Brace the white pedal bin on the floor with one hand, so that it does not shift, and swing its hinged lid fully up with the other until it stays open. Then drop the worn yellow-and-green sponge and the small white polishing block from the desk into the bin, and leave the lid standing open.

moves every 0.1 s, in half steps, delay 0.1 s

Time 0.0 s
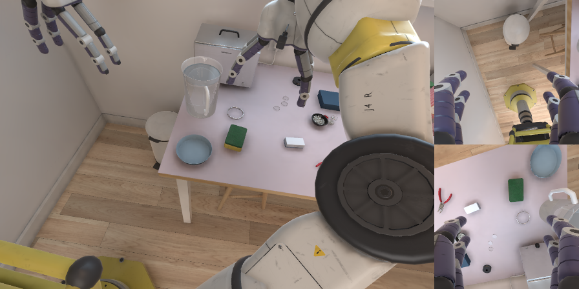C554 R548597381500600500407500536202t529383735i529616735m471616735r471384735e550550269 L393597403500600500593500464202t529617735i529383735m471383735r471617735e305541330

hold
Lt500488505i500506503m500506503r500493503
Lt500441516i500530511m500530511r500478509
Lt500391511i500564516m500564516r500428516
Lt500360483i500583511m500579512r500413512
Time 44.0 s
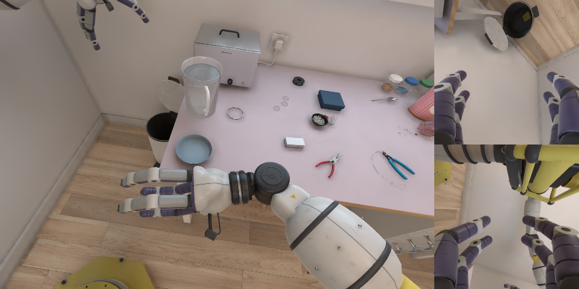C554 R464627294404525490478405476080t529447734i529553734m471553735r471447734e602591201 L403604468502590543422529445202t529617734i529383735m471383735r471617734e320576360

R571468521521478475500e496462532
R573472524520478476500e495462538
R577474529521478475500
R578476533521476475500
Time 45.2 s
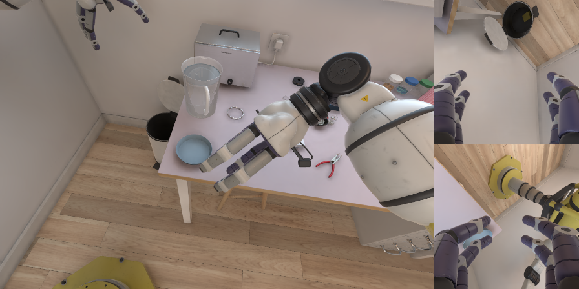C554 R517617316438575478464447423080t529447734i529553734m471553735r471447734e598571222 L403604468502590543422528445202t529617734i529383735m471383735r471617734e321576360

R588496558521478475500
R587500561521478475500
R587502561520478473500e484470536
R586504562520478473500
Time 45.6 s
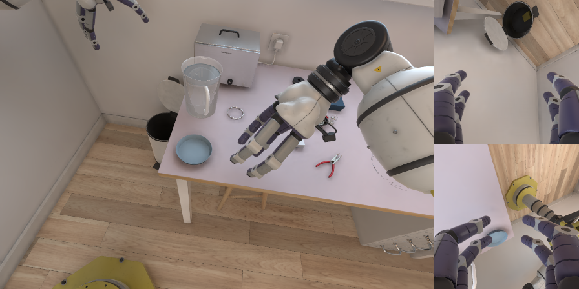C554 R536617328453587482471466411080t529447734i529553734m471553735r471447734e595567230 L403604468502590543422528445202t529617734i529383735m471383735r471617734e321576360

R588504565520478473500
R585508565520480473500
R582508564521480475500
R582508564521480475500e488482521
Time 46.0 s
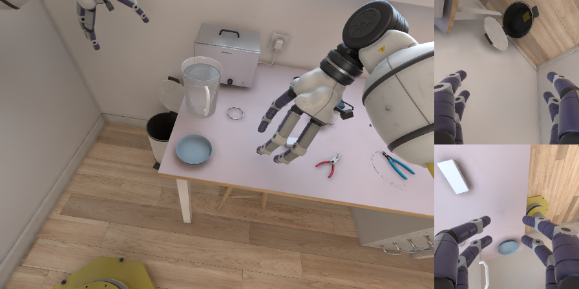C554 R556619342469594488482482403080t529447734i529553734m471553735r471447734e592564238 L403604468502590543422528444202t529617734i529383735m471383735r471617734e321576360

R585510565521480475500
R577510560520482476500
R562508549515486480500
R543504533511492485500
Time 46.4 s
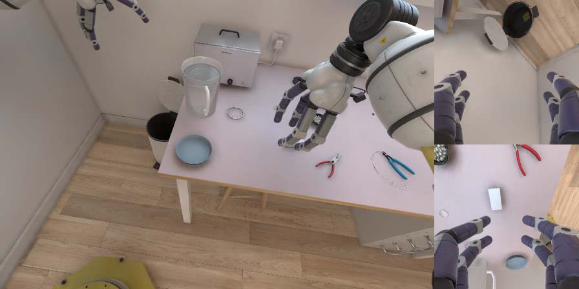C554 R573621356483599497496496400080t529447734i529553734m471553735r471447734e590562243 L403604468502590543422528445202t529617734i529383735m471383735r471617734e321576360

R520500515507498490500
R505500504505500494500
hold
hold
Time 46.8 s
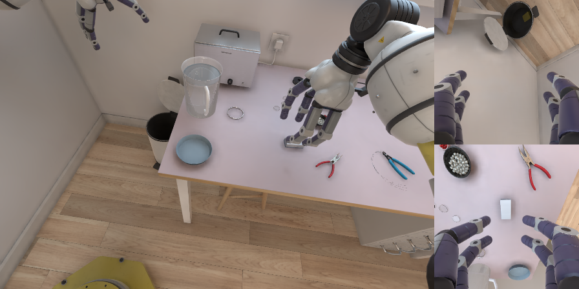C554 R577622359488599500498500400080t529447734i529553734m471553735r471447734e590562243 L403604468502590543422529445202t529617734i529383735m471383735r471617734e321576360

hold
R503518500t500505500i500495500m500495500r500505500
R503538500
R506554501t500505500i500495500m500495500r500505500
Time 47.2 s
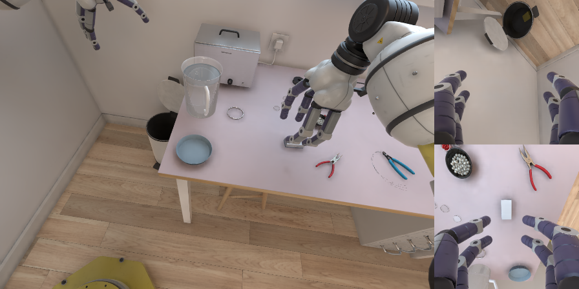C554 R577624359489599501498500400076t529450734i529551734m471551735r471449735e590564243 L402604468502590543422529445202t529617734i529383735m471383735r471617734e320576360

R506558501500498500500t500505500i500495500m500495500r500505500
R503554500t500501500i500499500m500499500r500501500e507516495
R503546500t500504499i500494499m500494499r500506499e505510497
R501534502t500501500i500499500m500499500r500501500
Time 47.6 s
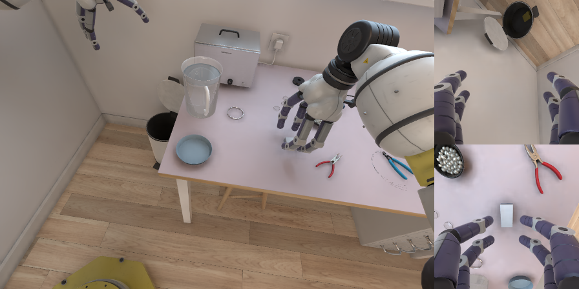C554 R578636359489599500499500400067t529454734i529547734m471546735r471453735e592567242 L403604468502590543422529445202t529617734i529383735m471383735r471617734e320576360

R503526500t500503499i500496499m500496499r500504499
R502514499500500500500t500499500i500500501m500500501r500500501
Rt500500501i500500501
Rt500499501
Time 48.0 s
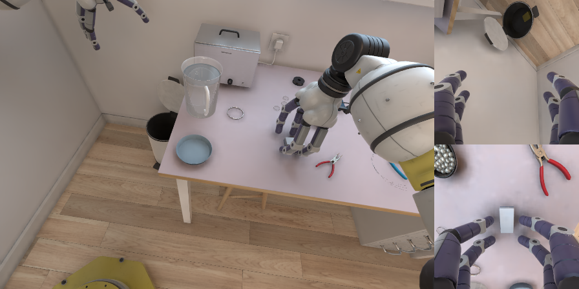C554 R579640359489599500499500400061t529456734i529543734m471543734r471456734e592568242 L403604468502590543422529445202t529617734i529383735m471383735r471617734e320576360

hold
Rt500505501i500495501m500493500r500507500
Rt500512500i500489500m500487499r500513499
Rt500513500i500488500m500487500r500513500
